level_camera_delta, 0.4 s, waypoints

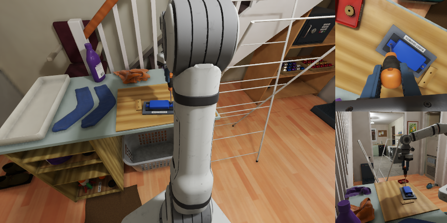R 14 372 596, 1 100 -1, -74 0 -67, 27. Camera 568, 0 70 71, 100 0 0

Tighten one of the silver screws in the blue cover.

R503502500502601499491
